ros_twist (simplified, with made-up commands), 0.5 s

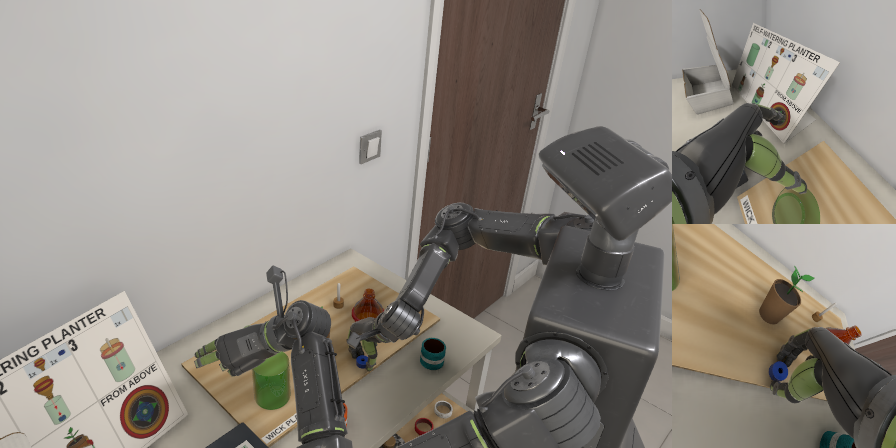R 448 -85 23, 1 -1 -100, 85 -52 1, 32, tips 14 21 125, 24 70 125, 6 65 125, -10 40 64, -21 39 59. L 620 178 198, 56 -38 -74, -55 -83 1, 96, tips 15 12 123, 23 -106 124, 6 -106 125, -10 -41 67, -21 -39 60. Base. Camera 58 805 982, 40 -76 -52, -88 -47 1

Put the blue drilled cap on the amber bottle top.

right_twist: {linear: {x: 0.000, y: -0.002, z: 0.033}, angular: {x: 0.00, y: 0.00, z: 0.07}}
right_gripper: {position: 0.011}
right_thumb: {thumb_x: 0.000, thumb_y: 0.006, thumb_z: -0.001}
right_index: {index_x: 0.000, index_y: -0.004, index_z: -0.001}
right_middle: {middle_x: 0.000, middle_y: -0.003, middle_z: -0.001}
right_ring: {ring_x: 0.000, ring_y: 0.000, ring_z: -0.009}
right_little: {little_x: 0.001, little_y: 0.001, little_z: -0.005}
left_twist: {linear: {x: -0.004, y: -0.007, z: 0.000}, angular: {x: 0.00, y: 0.00, z: -0.01}}
left_gripper: {position: 0.096}
left_thumb: {thumb_x: 0.000, thumb_y: 0.000, thumb_z: 0.000}
left_index: {index_x: 0.000, index_y: 0.000, index_z: 0.000}
left_middle: {middle_x: 0.000, middle_y: 0.000, middle_z: 0.000}
left_ring: {ring_x: 0.000, ring_y: 0.000, ring_z: 0.000}
left_little: {little_x: 0.000, little_y: 0.000, little_z: 0.000}
cmd_vel: {linear: {x: 0.000, y: 0.000}, angular: {z: 0.000}}
